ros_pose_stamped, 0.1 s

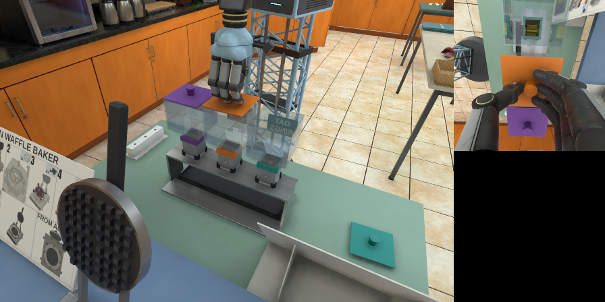R 607 333 404, 0 1 -100, 96 27 1, 21, tips 0 -21 176, 30 15 177, 0 23 179, -30 16 177. Camera 1123 800 732, -58 -54 -61, -69 72 2
pose: {position: {x: 0.6065, y: 0.3327, z: 0.4037}, orientation: {x: -0.603, y: -0.798, z: -0.004, w: 0.001}}
gripper: {position: 0.0214}
thumb: {thumb_x: 0.0000, thumb_y: -0.0214, thumb_z: 0.1759}
index: {index_x: 0.0303, index_y: 0.0146, index_z: 0.1766}
middle: {middle_x: 0.0000, middle_y: 0.0233, middle_z: 0.1789}
ring: {ring_x: -0.0303, ring_y: 0.0158, ring_z: 0.1768}

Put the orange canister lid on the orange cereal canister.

pose: {position: {x: 0.6065, y: 0.3322, z: 0.3986}, orientation: {x: -0.603, y: -0.798, z: -0.005, w: 0.001}}
gripper: {position: 0.0061}
thumb: {thumb_x: 0.0000, thumb_y: -0.0145, thumb_z: 0.1738}
index: {index_x: 0.0303, index_y: 0.0139, index_z: 0.1766}
middle: {middle_x: 0.0000, middle_y: 0.0128, middle_z: 0.1759}
ring: {ring_x: -0.0303, ring_y: 0.0151, ring_z: 0.1768}
